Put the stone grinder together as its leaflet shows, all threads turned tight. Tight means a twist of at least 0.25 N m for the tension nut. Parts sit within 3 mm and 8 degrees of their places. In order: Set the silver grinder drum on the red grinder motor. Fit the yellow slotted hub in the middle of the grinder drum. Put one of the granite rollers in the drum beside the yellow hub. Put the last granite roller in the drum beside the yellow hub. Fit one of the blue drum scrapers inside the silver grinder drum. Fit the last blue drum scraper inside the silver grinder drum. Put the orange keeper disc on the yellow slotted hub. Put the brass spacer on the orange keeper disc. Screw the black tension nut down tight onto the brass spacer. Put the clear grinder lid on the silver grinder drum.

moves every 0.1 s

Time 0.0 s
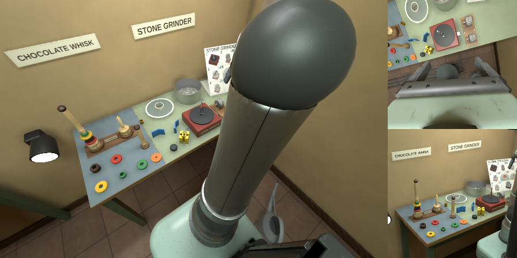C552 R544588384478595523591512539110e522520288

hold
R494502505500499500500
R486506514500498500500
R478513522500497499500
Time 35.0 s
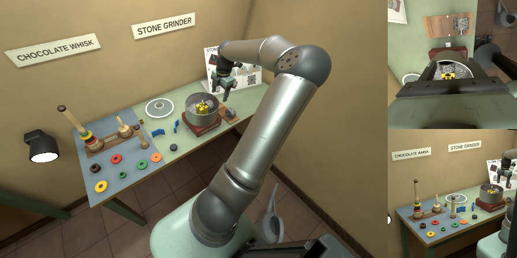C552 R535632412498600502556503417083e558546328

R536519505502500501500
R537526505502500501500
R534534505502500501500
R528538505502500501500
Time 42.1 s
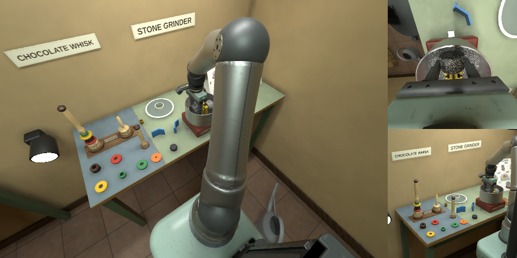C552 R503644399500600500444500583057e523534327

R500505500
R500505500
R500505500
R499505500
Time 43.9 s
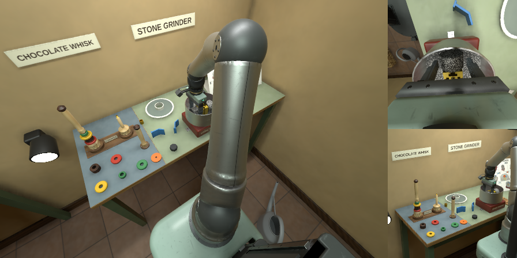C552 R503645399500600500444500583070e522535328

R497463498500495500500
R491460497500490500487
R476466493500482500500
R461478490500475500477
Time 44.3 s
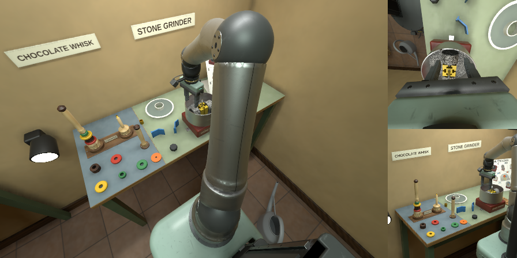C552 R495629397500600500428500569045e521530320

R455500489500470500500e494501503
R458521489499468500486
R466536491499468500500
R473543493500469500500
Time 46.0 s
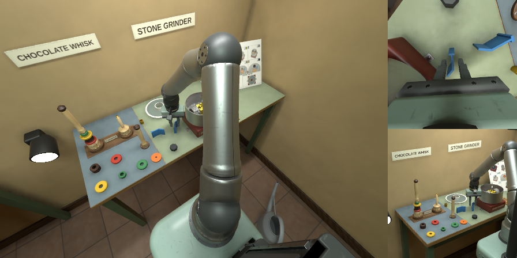C552 R474667391500600500400500495029e515545341

R500508500
R500504500
hold
hold
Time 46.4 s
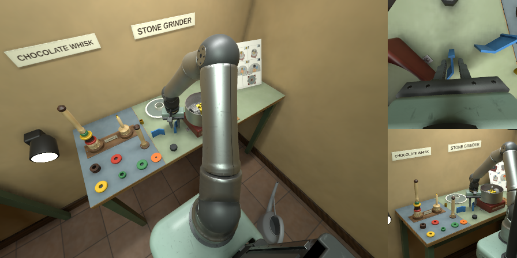C552 R474669391500600500400500495029e515546342

R500500500500500500471
hold
hold
hold
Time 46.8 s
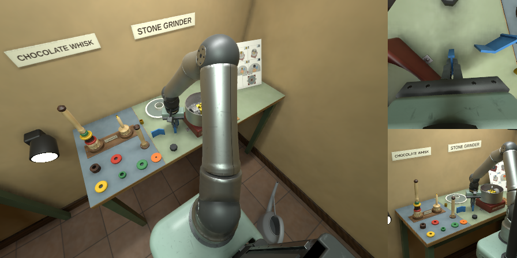C552 R474669391500600500400500495004e515546342

hold
hold
R500486500500499500500
R501473500500498500500
R502465501500496500500
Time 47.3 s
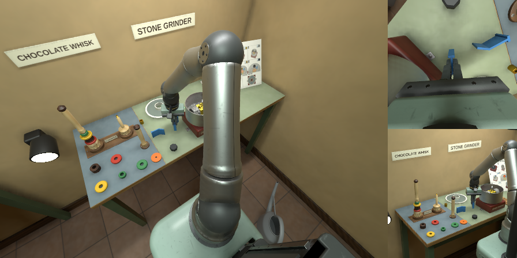C552 R474661391500600501400500492004e516543339

R503462503499494500500
R505456504499492500500e513486482
R509453506500490500500e514486481
R513453509500489500500e513487482
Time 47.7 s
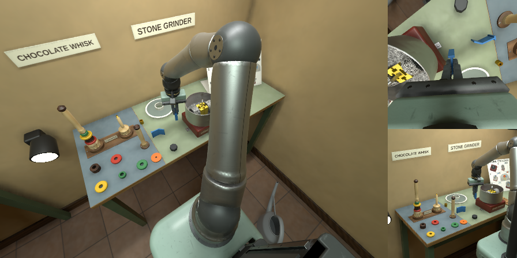C552 R478641393500600500402500479004e521537331

R516455512500488500500
R521458515500487500500
R526462517500488500500
R532470521500488500500
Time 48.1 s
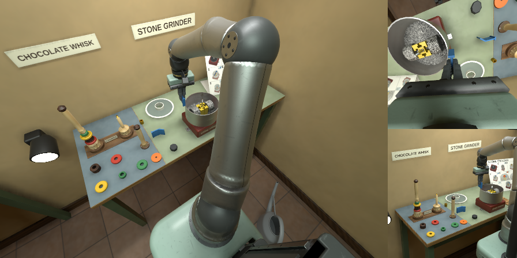C552 R488623400500600500408500461004e526533325

R535478524500488500500
R537492525500489500500
R536507524500491500500e519514515
R526522518500493499500
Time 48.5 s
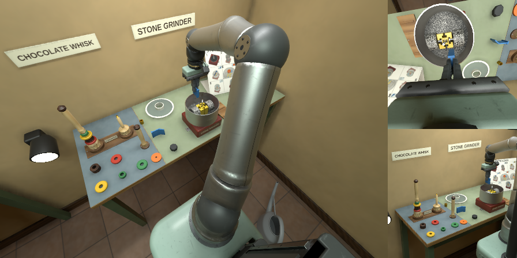C552 R504622411500600500415500447004e533537329

R514531510500495499500
R505530504
R502524501
R500514499
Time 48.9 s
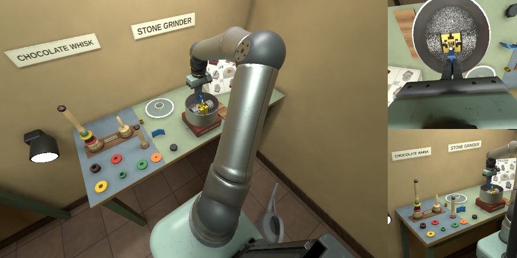C552 R506634412500600500417500444004e536541334

hold
hold
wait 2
R500502500
R500505501
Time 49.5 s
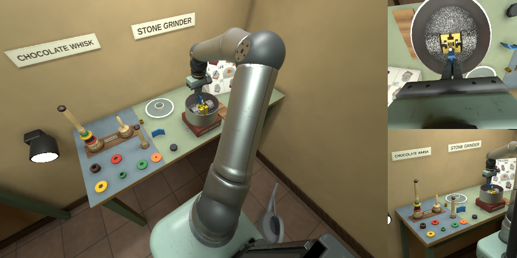C552 R506635412500600500417500444004e536542334

R500506501
R500505500
R500505499
R500506500
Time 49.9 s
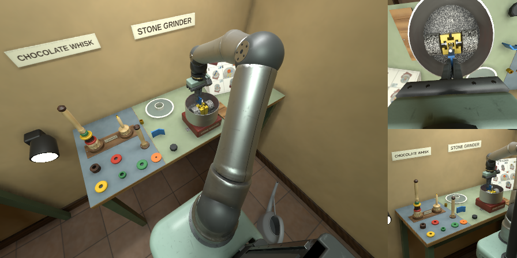C552 R506637412500600500417500444004e536542335

R500506500
R500506500
R500505500
R500505500
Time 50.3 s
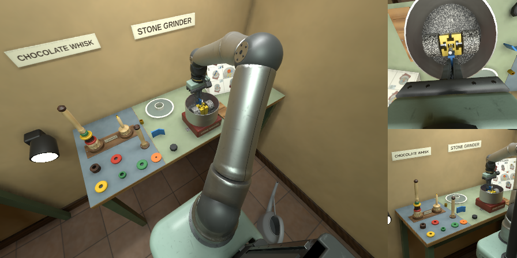C552 R506640413500600500417500444004e536543336

R500506500
R500506500
R500505500
R500505500
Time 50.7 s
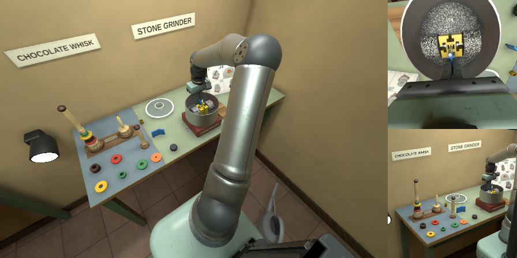C552 R506642413500600500417500444004e536544337

R499506500
R499506500
R500505500
R500505500
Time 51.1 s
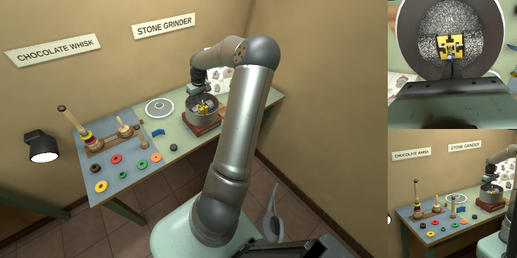C552 R506645413500600500417500444004e536545338

R500506500
R500506500
R500505500
R500505500
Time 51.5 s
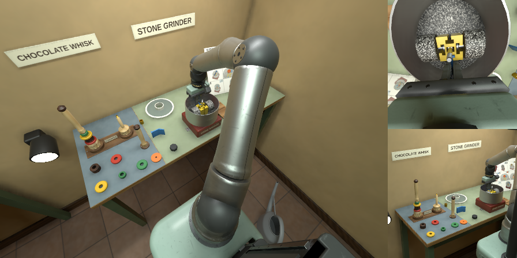C552 R506647413500600500417500444004e536546339

hold
R501501500
hold
hold
R500500500500500500512
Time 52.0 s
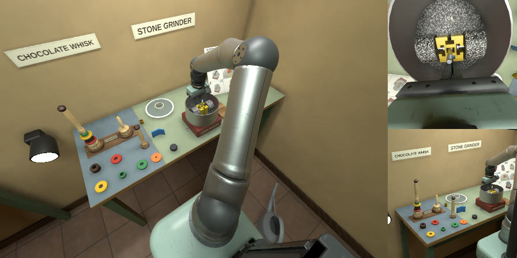C552 R506648413500600500417500444004e536546339

hold
hold
hold
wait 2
R500489500e504497496
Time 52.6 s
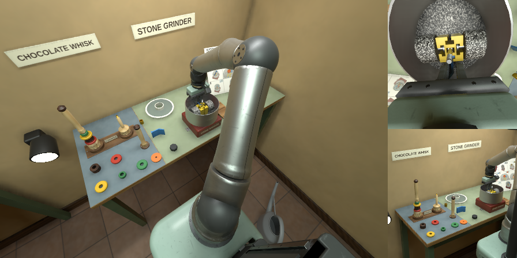C552 R506648412500600500417500444016e536546339

R500477500
R500467500
R496463498500497500500
R481468489500489500500
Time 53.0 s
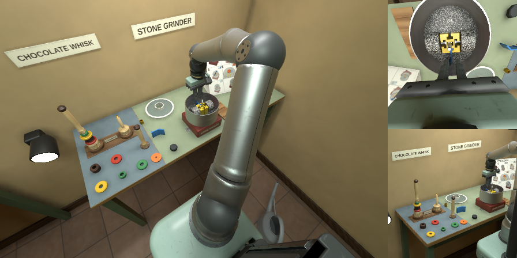C552 R504633412500600501419501441016e536542334

R464479480500481500504
R454492475500474500500
R452502473500469500503e492497498
R452509473499465500500
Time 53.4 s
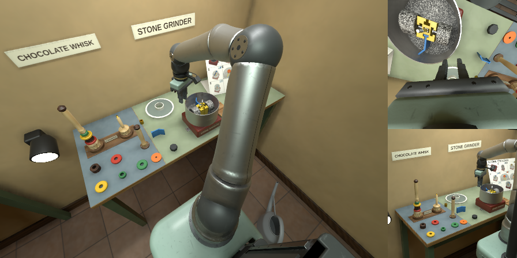C552 R484631400500600501451501413023e531538330

R453512474499463500503
R453517474500462500500
R455521474500462500500
R457526476500463500500
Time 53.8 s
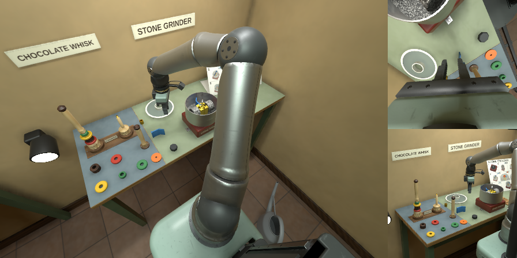C552 R464639389501600500508500400026e526540335

R460531478500466501500e489519523
R467536482499471501500
R475538486500476500503
R485533491500483500500
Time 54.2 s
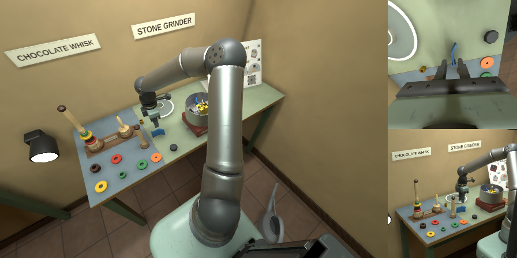C552 R450655381501600500548500412029e520549345

R494524496500490501500
R499513499
R500504500500499500500
R500500500
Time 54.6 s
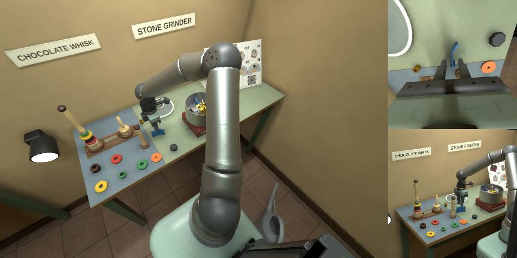C552 R450659381500600500554500416029e519552348

hold
hold
hold
R500508500500501500500
R499515500
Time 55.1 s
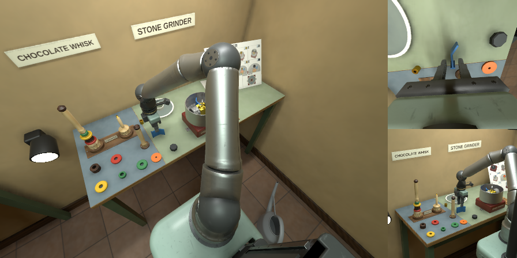C552 R450662381500600500553500415029e518553349

R499518501
R500517501
R500513500
R500508500
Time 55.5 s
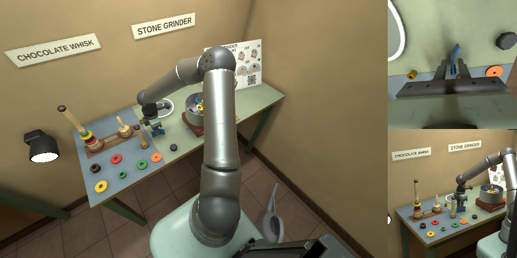C552 R449668381500600500553500415029e516556351

R501504500
hold
hold
R499500500500500500471
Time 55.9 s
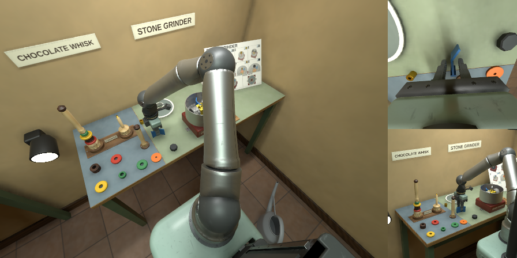C552 R450669381500600500553500415029e516557352

hold
R500500500
hold
hold
hold
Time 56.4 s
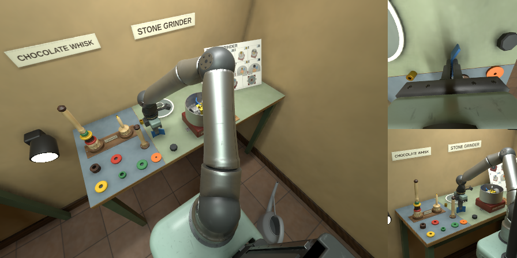C552 R450669381500600500553500415004e516557352

R504486501500502500500e508494495
R511472502500506500500e514485488
R524463505500513500500e520477480
R533459508500519500500e524473473
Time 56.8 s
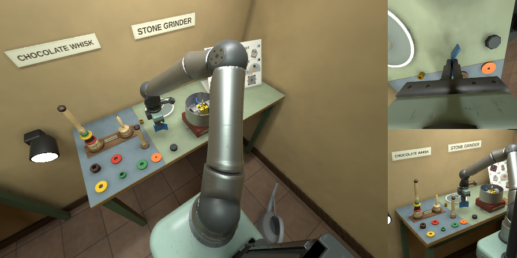C552 R457656383500600500540500408004e522551346

R539457509500525500500
R542458509500529500500
R543459509499531500500
R544460509499533500500
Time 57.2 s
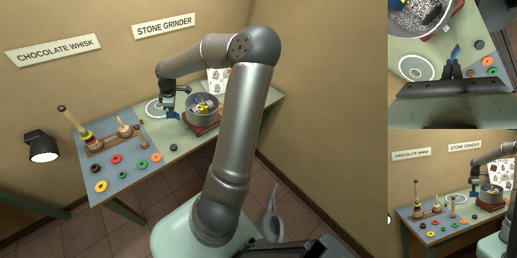C552 R476637387499600500495500400004e531538331

R544462510500533499500
R545464510500533499500
R548467511500533500500e507488475
R550471511500532500500e508491481
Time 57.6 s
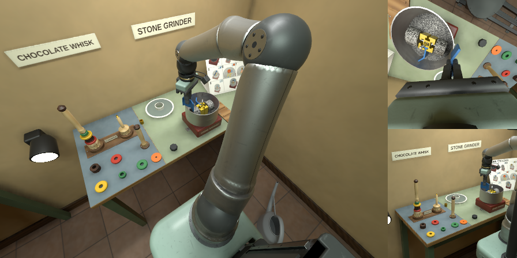C552 R496622391500600501447500415004e534530317

R551480512500528500500
R548490511499524500500
R537505508499518500500
R523517505500512499500
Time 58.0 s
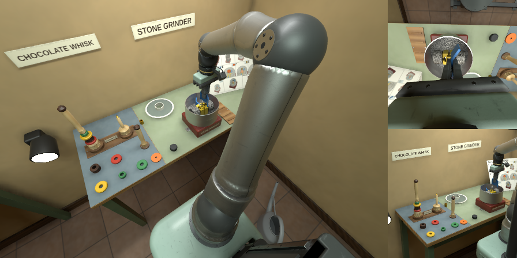C552 R515620395500600499422499437004e537529314

R511521503500509499500
R505521502500506500500
R501520500501503500500
R500517499
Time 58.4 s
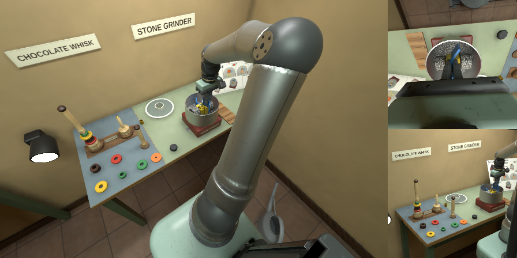C552 R517629396500600500417500444004e539531317

R500515500500501500500
R500515501
R500509500
hold
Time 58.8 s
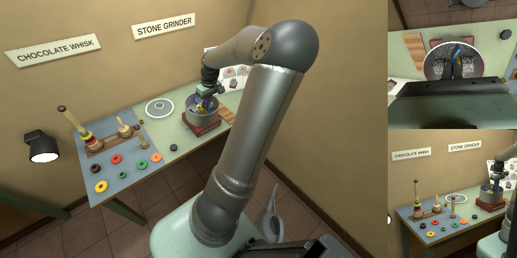C552 R517634396500600500417500444004e539533320

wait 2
R500500500
R500502500
R500505500
R499506500
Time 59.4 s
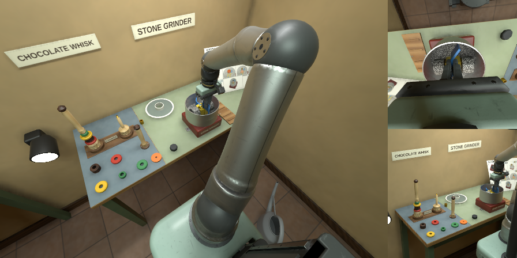C552 R517635396500600500417500444004e540533320

R500506500
R500505500
R500505500
R500506500
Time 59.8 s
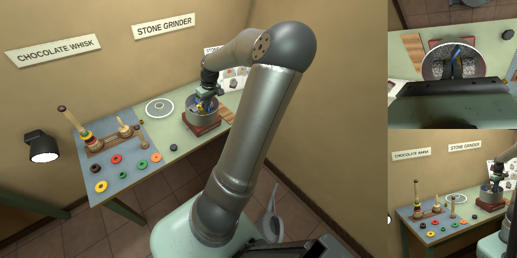C552 R517638396500600500417500444004e540534321

R500506500e504503503
R500506500e504503502
R501505500
R500505500
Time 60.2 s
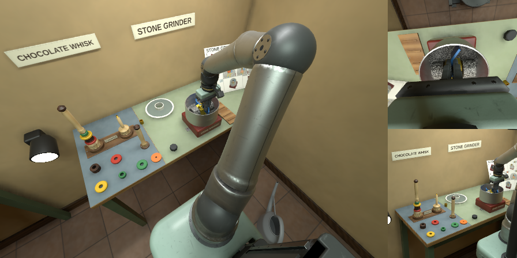C552 R517640396500600500417500444004e541535322

R500505500
R500506500
R500506500
R500505500
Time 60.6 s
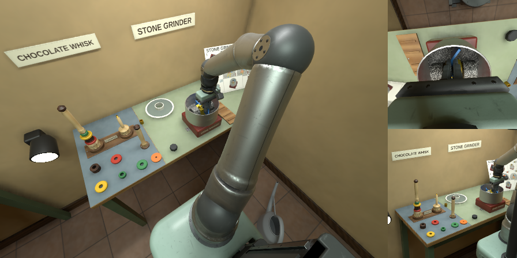C552 R517643396500600500417500444004e541536324

R500505500
R500506500
R500506500
R500505500
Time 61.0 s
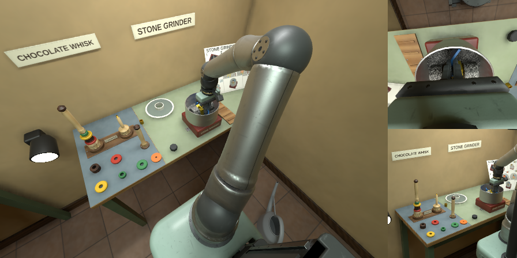C552 R517645396500600500417500444004e541536325

R499505500
R499506500
R500506500
R501504500
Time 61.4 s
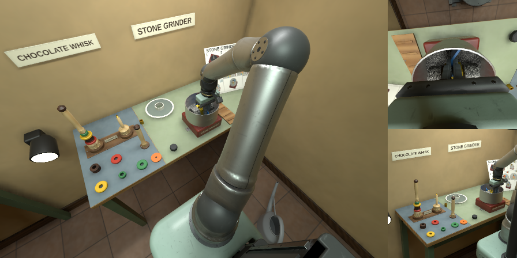C552 R517648396500600500417500444004e542537326

R500502500
hold
hold
R500500500500500500512
hold
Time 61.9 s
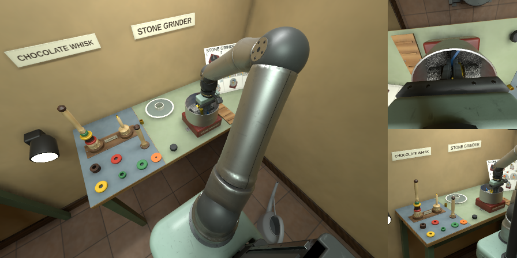C552 R517648396500600500417500444012e541537326

hold
hold
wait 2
R500487500
R500474500500499500500
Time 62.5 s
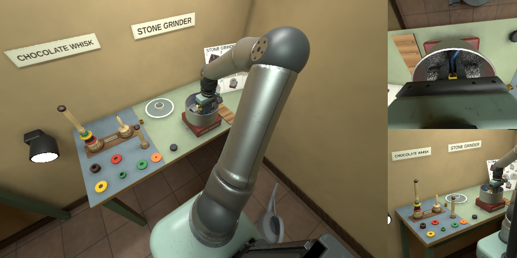C552 R517646396500600500417500444016e541537325

R499462498499497499500
R494457494498494499503e494487480
R479469480496484497500e490488483
R465488467494473494513e484490488
